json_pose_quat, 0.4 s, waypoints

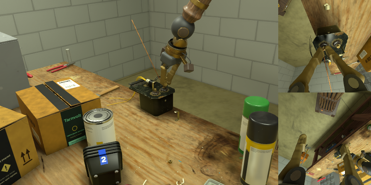R 363 21 379, 0 0 -100, 0 100 0, 100. L 564 306 117, 32 -14 -94, 41 91 0, 5. Camera 322 1119 468, 36 -83 -42, -93 -37 -6
{"right": {"position": [0.363, 0.021, 0.379], "rotation": [0.001, 0.000, -1.000, 0.002], "gripper": 0.100}, "left": {"position": [0.564, 0.306, 0.117], "rotation": [0.171, 0.207, 0.963, -0.036], "gripper": 0.005}}

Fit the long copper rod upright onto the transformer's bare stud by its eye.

{"right": {"position": [0.363, 0.021, 0.378], "rotation": [0.000, 0.000, -1.000, 0.001]}, "left": {"position": [0.564, 0.307, 0.113], "rotation": [0.171, 0.213, 0.961, -0.038], "gripper": 0.007}}
